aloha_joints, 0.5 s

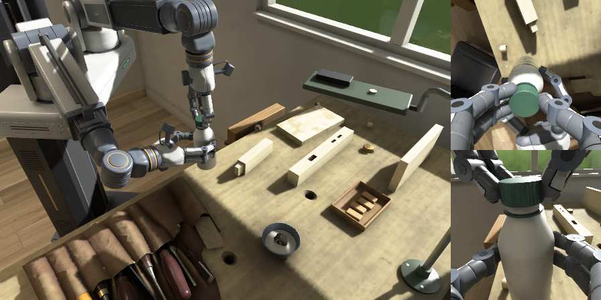R joints 49 73 24 78 -91 -19, 495 -322 146, 69 70 -19, 72 -70 2, 46, tips 0 -31 145, 12 32 146, -12 33 146. L joints -48 102 255 0 -101 164, 496 -322 219, 1 -1 -100, 44 -90 1, 22, tips 0 20 145, 12 -17 146, -12 -20 146. Torso joints 715. Camera 599 -995 680, -5 77 -64, 100 7 0
[-0.834, 1.779, 0.255, 0.002, -1.767, 2.862, 0.18, 0.000, 0.020, 0.145, 0.012, -0.017, 0.146, -0.012, -0.020, 0.146, 0.862, 1.271, 0.024, 1.363, -1.595, -0.331, 0.37, 0.000, -0.031, 0.145, 0.012, 0.032, 0.146, -0.012, 0.033, 0.146, 0.715]

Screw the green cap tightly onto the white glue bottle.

[-0.833, 1.773, 0.254, 0.004, -1.760, 2.861, 0.06, 0.000, -0.011, 0.128, 0.012, 0.006, 0.136, -0.012, 0.008, 0.134, 0.862, 1.274, 0.025, 1.362, -1.595, -0.320, 0.25, 0.000, 0.003, 0.132, 0.012, 0.005, 0.138, -0.012, 0.004, 0.137, 0.715]
